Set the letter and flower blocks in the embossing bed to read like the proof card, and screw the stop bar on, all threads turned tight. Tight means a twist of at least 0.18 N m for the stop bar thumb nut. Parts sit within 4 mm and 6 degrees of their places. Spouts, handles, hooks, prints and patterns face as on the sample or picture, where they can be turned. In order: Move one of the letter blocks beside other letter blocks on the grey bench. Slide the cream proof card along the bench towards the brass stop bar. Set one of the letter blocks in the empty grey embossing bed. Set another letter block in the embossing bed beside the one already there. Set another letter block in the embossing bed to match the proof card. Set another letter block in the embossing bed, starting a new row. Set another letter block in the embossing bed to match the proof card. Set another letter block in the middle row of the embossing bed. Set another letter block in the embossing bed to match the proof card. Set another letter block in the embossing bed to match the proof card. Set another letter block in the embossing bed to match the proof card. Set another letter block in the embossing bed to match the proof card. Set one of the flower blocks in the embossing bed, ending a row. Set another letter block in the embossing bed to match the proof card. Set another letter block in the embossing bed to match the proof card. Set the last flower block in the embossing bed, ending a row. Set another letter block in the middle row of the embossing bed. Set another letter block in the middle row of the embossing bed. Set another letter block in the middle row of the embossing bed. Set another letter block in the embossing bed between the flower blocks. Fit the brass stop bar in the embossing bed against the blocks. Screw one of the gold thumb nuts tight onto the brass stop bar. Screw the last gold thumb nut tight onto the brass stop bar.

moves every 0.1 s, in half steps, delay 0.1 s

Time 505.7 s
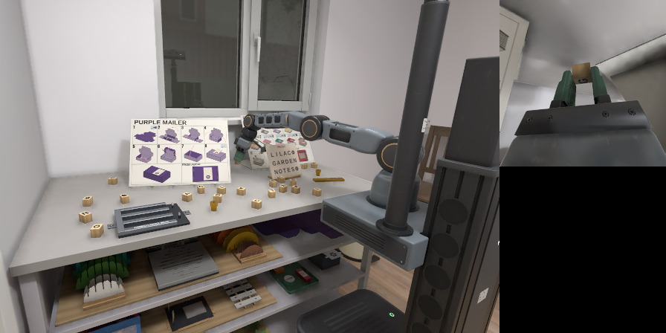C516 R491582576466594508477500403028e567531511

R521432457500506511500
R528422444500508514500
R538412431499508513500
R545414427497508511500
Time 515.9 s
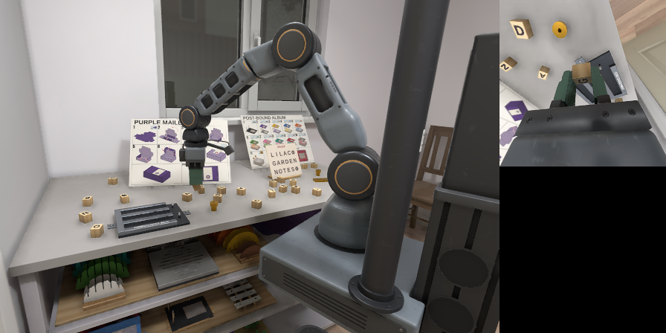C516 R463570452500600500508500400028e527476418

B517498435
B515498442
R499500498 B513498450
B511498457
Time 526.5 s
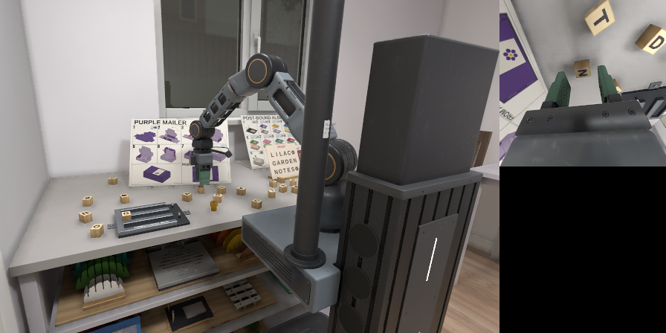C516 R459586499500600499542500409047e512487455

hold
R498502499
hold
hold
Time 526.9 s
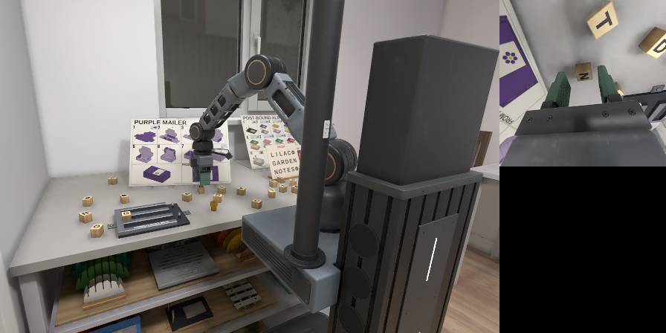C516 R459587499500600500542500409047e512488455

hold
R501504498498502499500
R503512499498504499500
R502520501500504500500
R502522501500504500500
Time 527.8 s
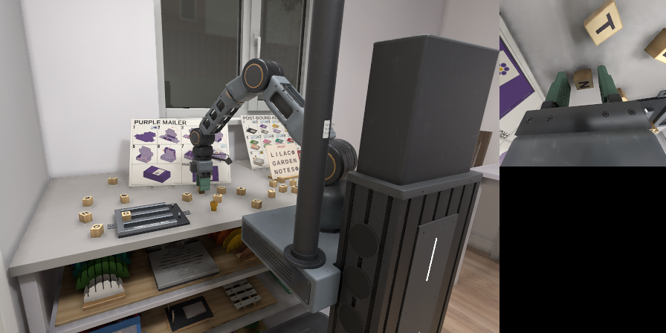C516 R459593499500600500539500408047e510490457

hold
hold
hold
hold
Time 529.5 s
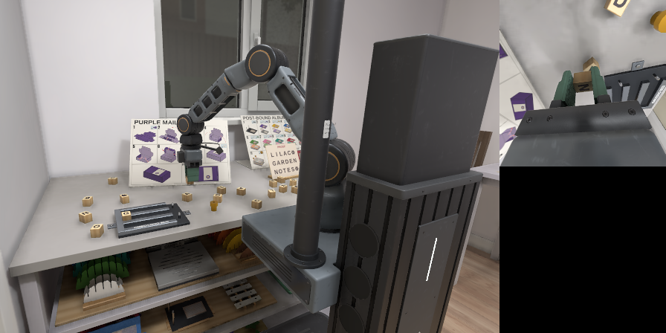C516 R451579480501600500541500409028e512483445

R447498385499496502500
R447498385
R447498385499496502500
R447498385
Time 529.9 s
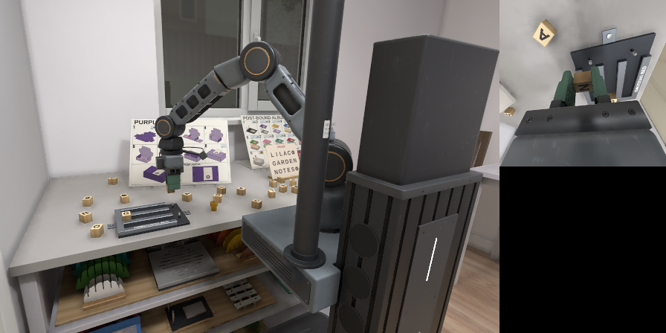C516 R439579456500600500543500410028e507483435

R448500386498496499500
R453502395
R458504408500498500500
R465508425500498500500
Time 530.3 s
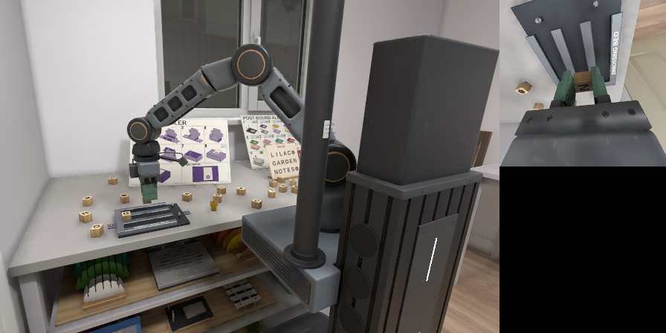C516 R430579436500600500545500411028e501486426

R475514446
R485518471
R493516488
R499514497
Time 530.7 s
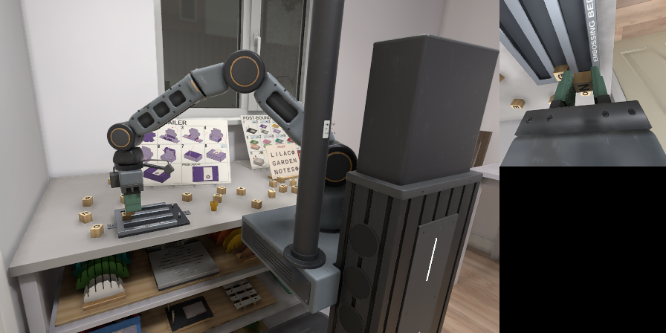C516 R423581421501600500546500411028e497491420

R500508500
hold
hold
R500500500
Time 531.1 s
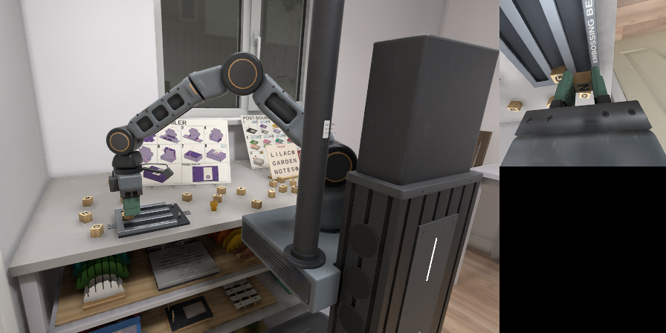C516 R422583420500600500546500411028e496492420

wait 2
R500508500499498502500
R501516503
R501522503499498502500
R502526501501498503500
R500524500
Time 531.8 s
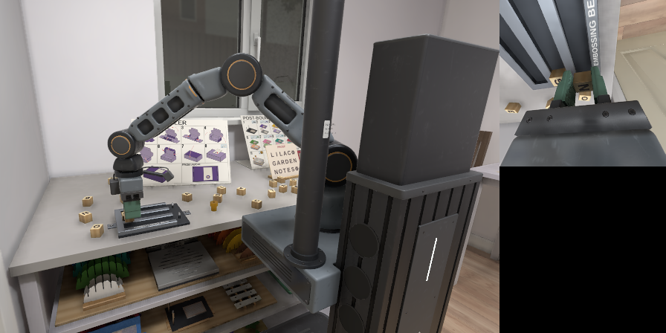C516 R422585421500600500547500412028e495492420

R500522500
R500516500
R499512502
R497508501
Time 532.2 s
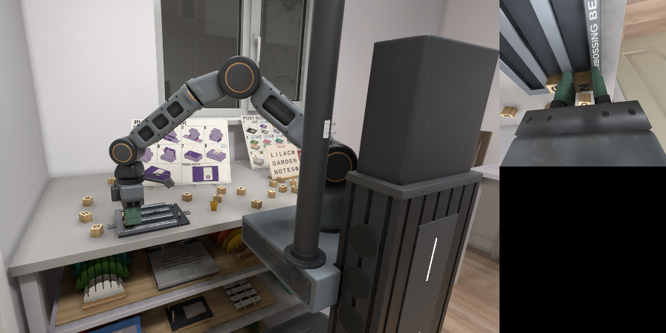C516 R423591420498600500548501412028e494494420

R496502500
R494500499
hold
hold
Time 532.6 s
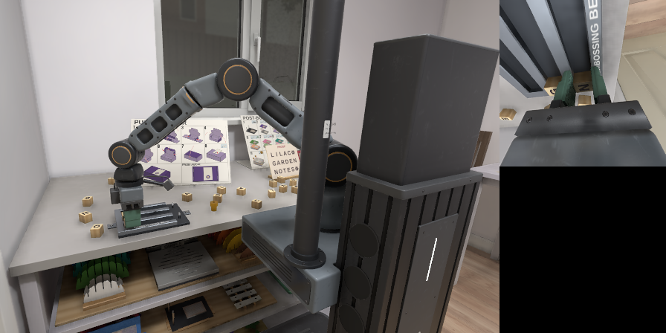C516 R422592420499600500548500412028e493495420

hold
R497498501500500500510
R497498501500500500507
hold
hold
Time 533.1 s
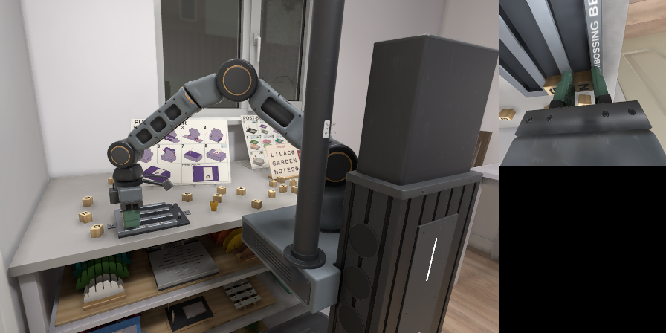C516 R422592420499600500548500412034e493495420

hold
hold
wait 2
R501488498
R502476501
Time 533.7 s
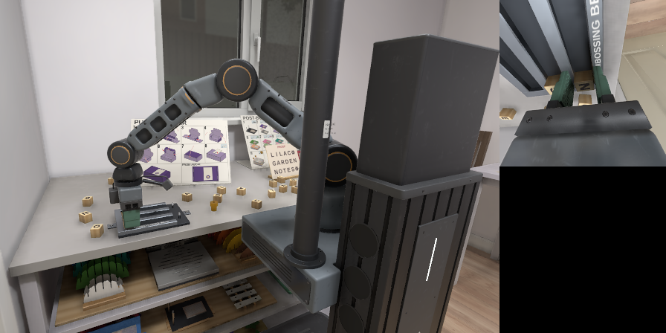C516 R421592420499600500548500412035e493495420

R504462502
R507458508500498500500
R519468520500494500500
R534484536500492500500
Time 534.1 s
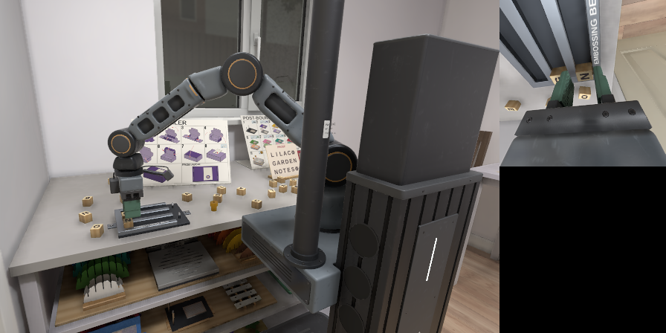C516 R423584421499600500549501413035e496492420

R554494555500488500500
R569496569500484500500
R581498581500480500500
R588500589501480498500
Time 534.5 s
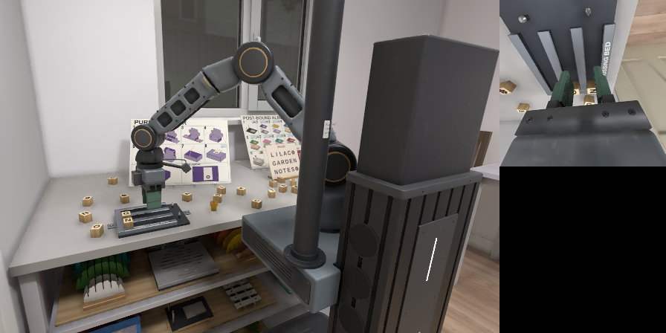C516 R435582433498600499557501418035e503485425

R593500594501478498500
R593500594500478500500
R593500594500478500500
R591500593503478499500
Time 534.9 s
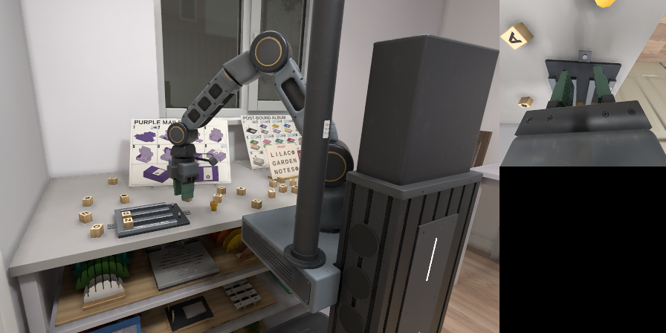C516 R454582452498600499569500428035e514478432

R591500593503478499500
R591500593501478498500
R592500595501478498500
R591500593501480498512
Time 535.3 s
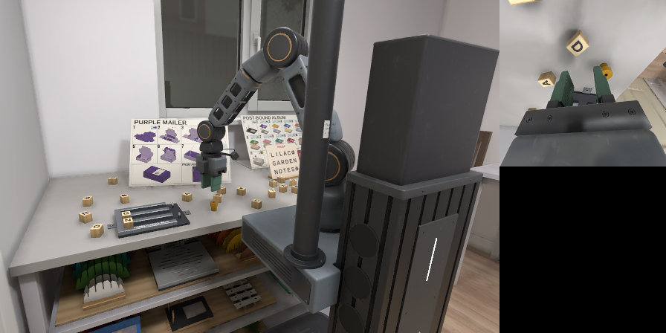C516 R473583472499600499580500440035e524474438

R583502585501480498500
R577506579501482498500
R562510565501486498500
R544514546502490501500
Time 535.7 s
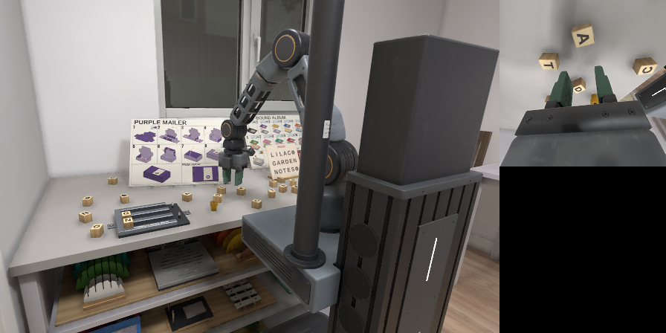C516 R489583487500600499587500450038e530473445

R525516527502494501500
R511516514501496498500
R504514506
R501510503
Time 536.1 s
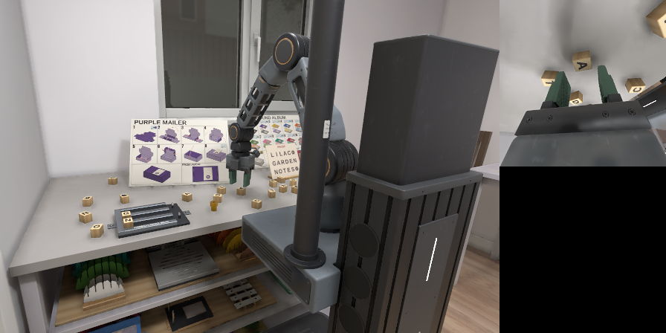C516 R495586494500600500589500455047e531474449

hold
hold
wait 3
R500494500
R500488500
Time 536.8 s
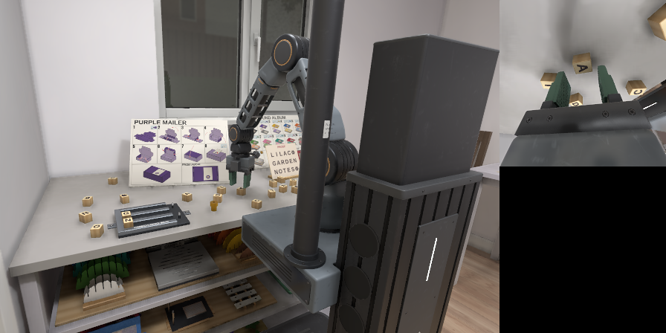C516 R495587494500600500589500455047e531475450

R498480499500498500500
R495478493500494500460
R485482481500484500460
R473490469500470500460
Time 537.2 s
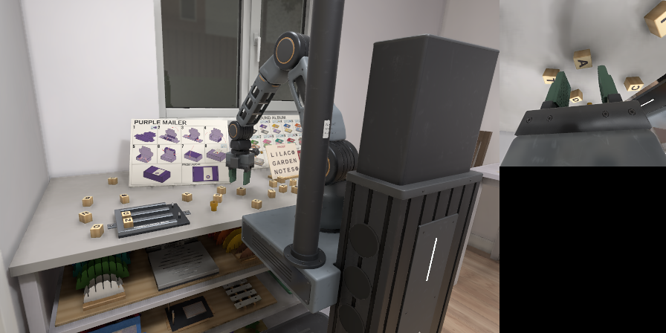C516 R495584493500600500590500457047e532474447

R457494455500454500500
R446498443499440502468
R436498431499428502500
R430498424500422500500
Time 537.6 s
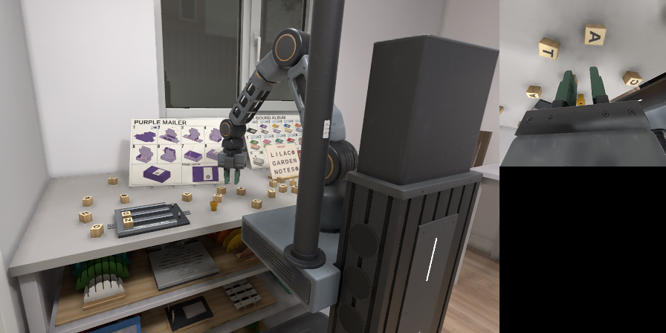C516 R486582485500600500599500487020e530473443

R426496422500420500500
R426496422497420501500
R428498423497422501500
R426498422499420502500
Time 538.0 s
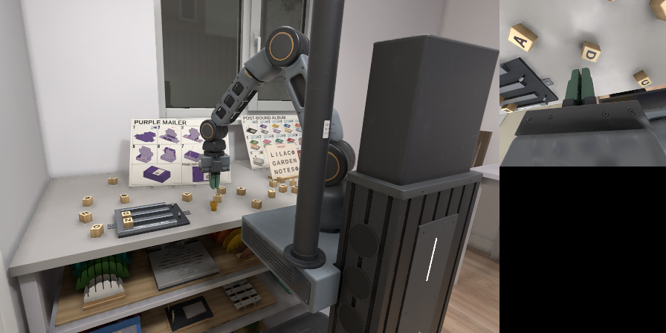C516 R471582469500600500591500542003e524474438

R428498423499422502500
R428496423499422502500
R428496423500420500500
R428498423500420500500
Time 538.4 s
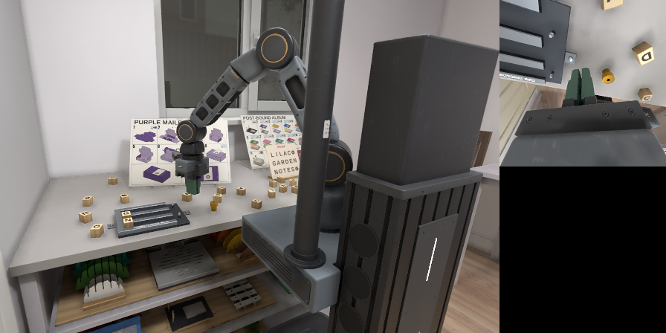C516 R456581452500600500553500585003e517476432

R428498423499420502500
R428498423499422502500
R433498428497426501500
R440502436498434499500
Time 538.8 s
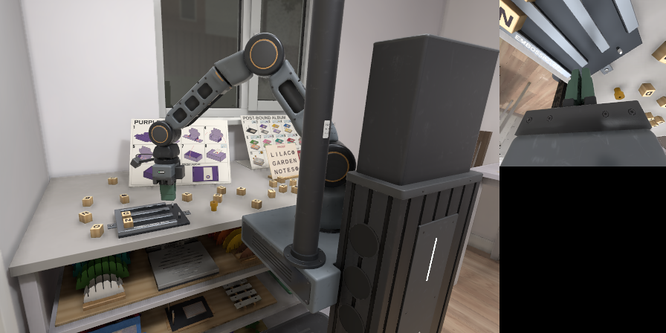C516 R441581436500600500497500600003e508481427

R453508451500446500500
R465514461499460502500
R478516476499476502500
R489516490499490502500
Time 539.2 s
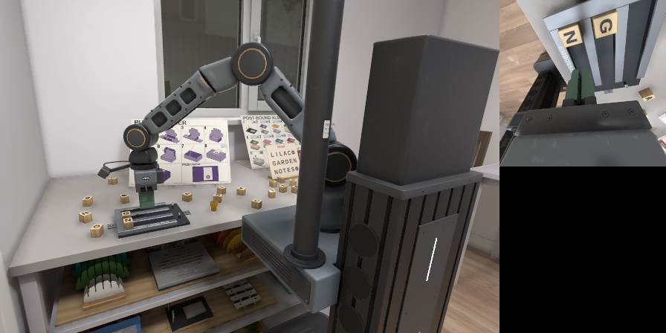C516 R430582425501600500458500591003e501486422

R496514498500496500500
R500508500
R500504500
hold
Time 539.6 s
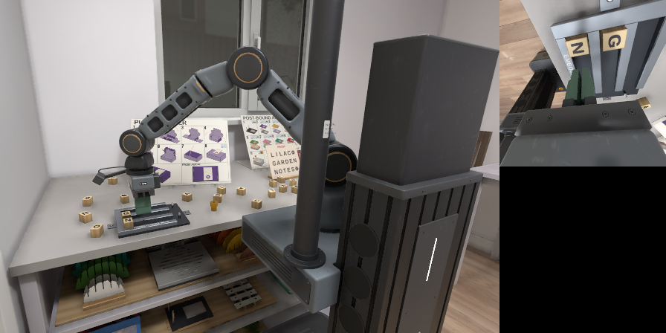C516 R429585424501600500453500588003e499488422

hold
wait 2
R500506500
R500514500499500502500
R502522501
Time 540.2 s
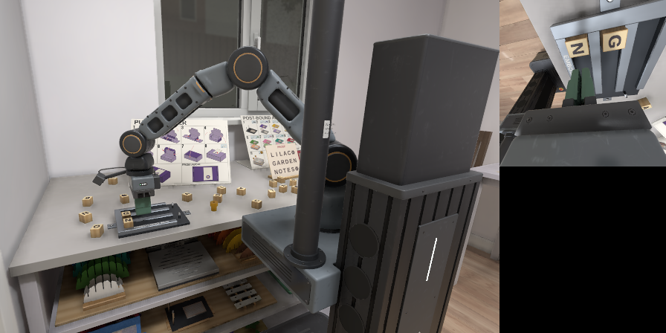C516 R429585424500600500453500588003e499488422

R502524501
R500524500502500501500
R500520500
R500514500
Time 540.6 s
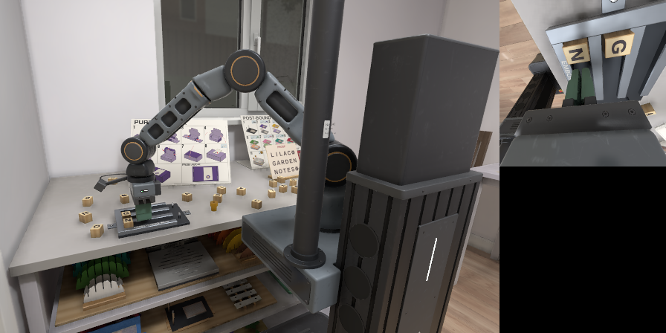C516 R429590424500600500453500588003e497490422

R500508500
R496502498
R495500497
R491500496
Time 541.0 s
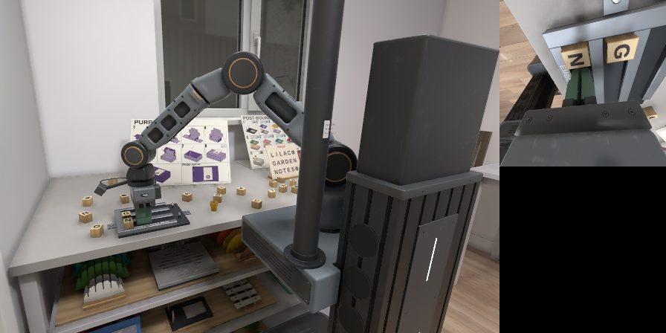C516 R429592424499600500453500588003e496491422

R491500496
R491500496
R493500497
hold
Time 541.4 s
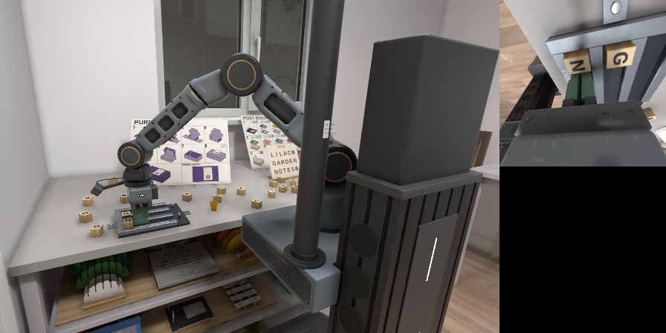C516 R427592423499600500453500588003e495492421

hold
R500500500
R502500501498500499500
R504500502
hold
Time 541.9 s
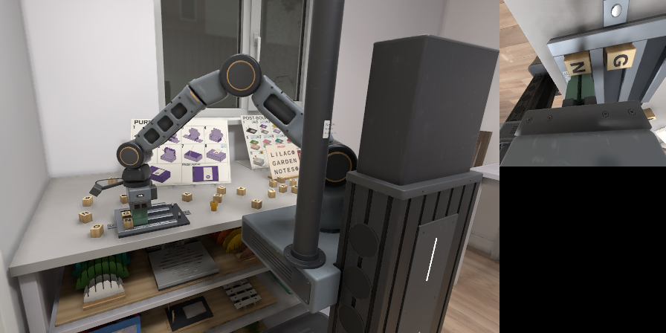C516 R427592422500600500453500588003e495493421

hold
hold
R500488500
R500472500
R502458501500502500500
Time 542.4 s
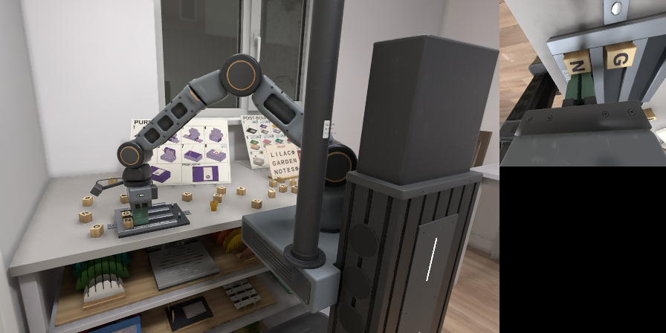C516 R427592423500600499453501588003e496492421

R506454505500506500500
R518466518500518500500
R530482530500530500500
R544494548501546498500
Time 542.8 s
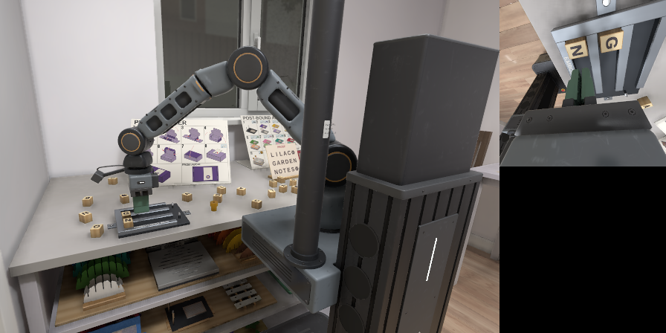C516 R429583424500600500459500591003e500488422

R557498561501562498500
R566498570500572500500
R573498575500576500500
R574500578501578498500
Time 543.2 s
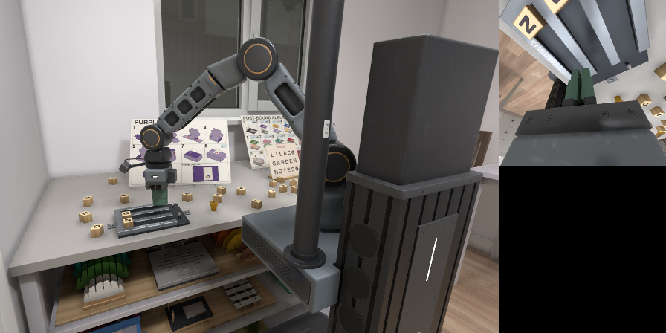C516 R438583434500600500492500600003e507482427

R574500580501580498500
R574500580501580498500
R575500579501580498540
R574500578501578498540
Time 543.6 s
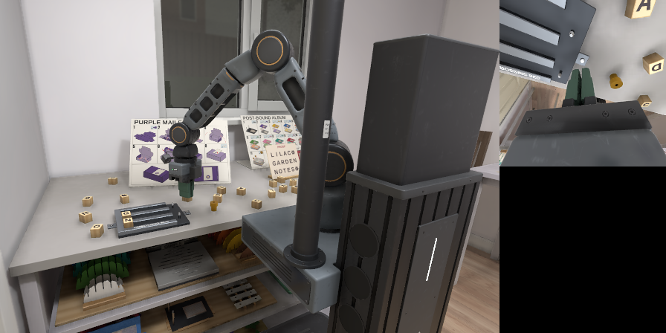C516 R454583450500600500548500588003e516477433

R574500578501578498540
R574500580501580498540
R574500578501580498500
R574500578501580498500
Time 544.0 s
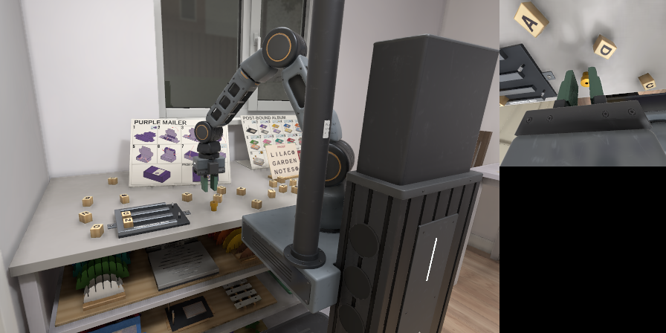C516 R471583469500600499591500541025e524474438

R574500578502578501500
R570502576502574501500
R561504567501566498500
R549510555501554498500
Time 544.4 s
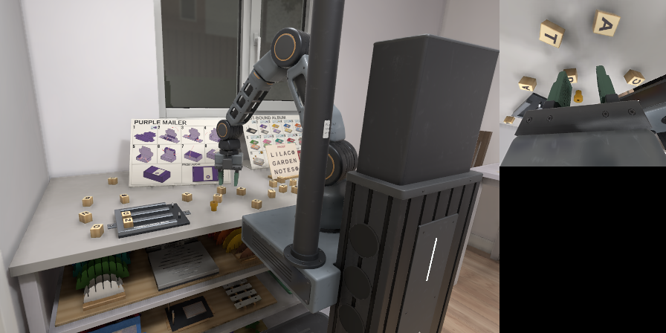C516 R487583485499600500599501486043e530473443

R536514540501540498500
R522516524501522498500
R510516511500510500500
R503514504500504500500
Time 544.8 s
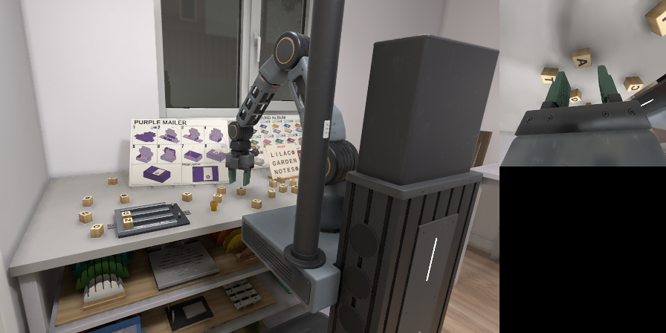C516 R495585493500600500590500456047e532474448

R500510500
hold
hold
hold
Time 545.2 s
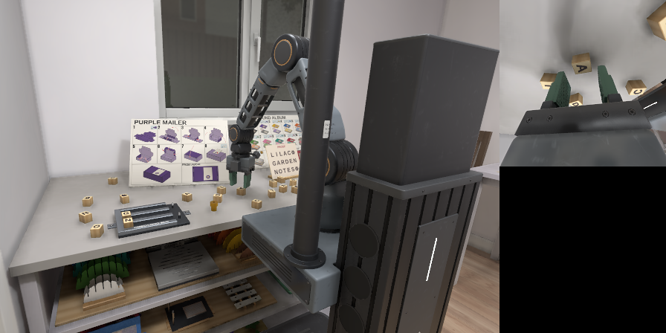C516 R495588494500600500589500455047e531475450

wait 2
R500494500
R500488500
R498480499500498500500
R494476495500494500460
